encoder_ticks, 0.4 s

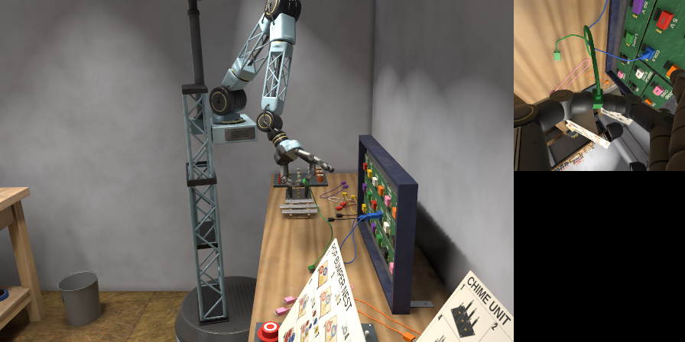R joints 46 38 -31 138 -30 -43 -6, 268 -573 286, 34 -61 -71, 78 -25 58, 7, tips 0 -18 158, 30 97 176, 0 12 160, -30 95 176. Torso joints 749. Base. Camera -142 -1966 753, 16 95 -28, 98 -18 -5
2575,2478,1698,3623,1707,1555,1985,7,0,-18,158,30,97,176,0,12,160,-30,95,176,749,0,0,2048

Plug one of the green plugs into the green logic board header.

2729,2585,1776,3591,1419,1260,1980,0,0,-9,153,30,98,176,0,-3,152,-30,95,177,749,0,0,2048
